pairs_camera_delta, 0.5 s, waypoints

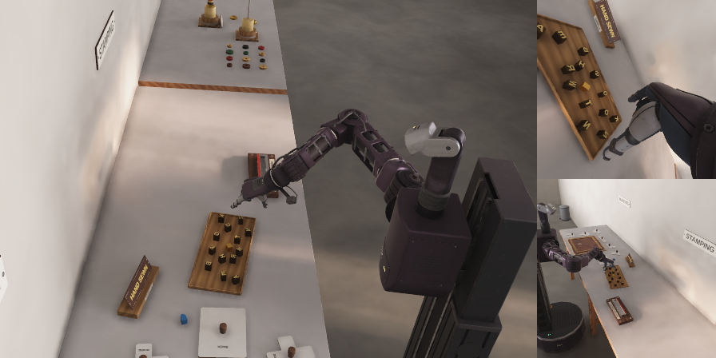R -57 79 1735, -20 56 80, -97 0 -24, 60, tips 13 -11 103, 13 88 104, 5 37 63, -9 34 56, -18 33 50. Base. Camera 1983, 9 -81 -58

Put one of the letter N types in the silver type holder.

position x=+7 y=+5 z=+5 rotation rx=-0.4 ry=+2.7 rz=-0.6 grip=-1 thumb thumb_x=+0 thumb_y=+0 thumb_z=+0 index index_x=+0 index_y=+1 index_z=+0 middle middle_x=+0 middle_y=+0 middle_z=+1 ring ring_x=+0 ring_y=+0 ring_z=+0 little little_x=+0 little_y=-1 little_z=+1 | base forward=+0 left=+0 turn_left=+0.0
